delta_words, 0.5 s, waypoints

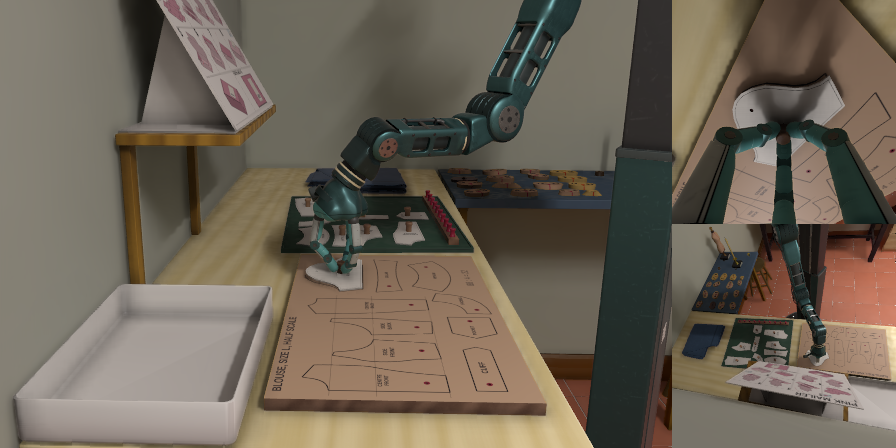R 12 414 1221, 2 100 -2, 100 -2 6, 9, tips 0 -14 151, 11 6 151, -10 6 151. Base. Camera 455, 0 27 96, 100 0 0

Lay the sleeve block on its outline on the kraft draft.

R down 3 tipaway 0 close 9t500502499i498498499m502498499 B500500500
